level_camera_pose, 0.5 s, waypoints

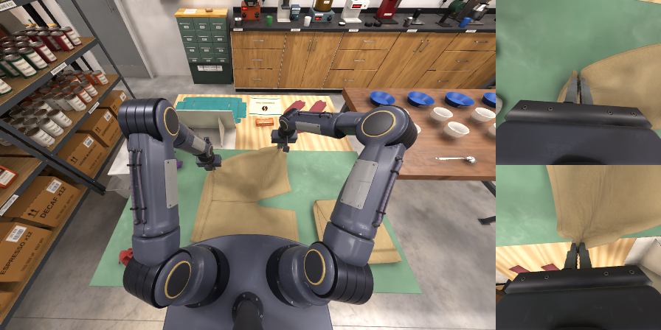R 163 636 560, 0 97 25, -100 0 0, 4. L -183 725 487, 1 97 24, 100 -1 0, 5. Base. Head 0 55. Camera 1592, 0 82 57, 100 0 0
R541659390500597525400500500004 L454681372501597524600499500005 B500500500 E500500

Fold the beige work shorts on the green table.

R540647381499594534400500499000 L454676370500594533600500500002
